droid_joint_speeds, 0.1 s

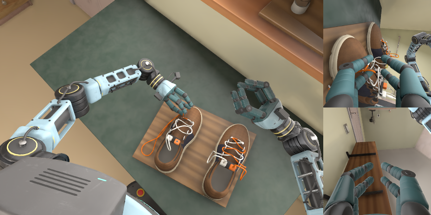R joints 51 63 -65 97 15 56 -27, 501 -137 402, 17 91 37, -98 18 0, 15, tips 18 -16 131, 19 16 131, -19 16 131, -19 -16 131. L joints 50 24 -71 50 -39 74 -105, 491 18 116, -23 -94 -26, 0 -26 96, 15, tips 18 16 132, 19 -16 131, -19 -16 131, -19 16 131. Torso joints 777. Base. Camera 149 -127 1025, 31 23 -92, 48 -88 -6

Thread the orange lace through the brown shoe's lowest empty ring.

[0.00, 0.00, 0.00, 0.00, 0.00, 0.00, 0.00, 0.86, 0.000, 0.000, 0.000, 0.000, 0.000, 0.000, 0.000, 0.000, 0.000, 0.000, 0.000, 0.000, 0.00, -0.06, -0.01, -0.01, -0.01, -0.05, 0.02, 0.86, 0.000, 0.000, 0.000, 0.000, 0.000, 0.000, 0.000, 0.000, 0.000, 0.000, 0.000, 0.000, 0.000, 0.000, 0.000, 0.00]
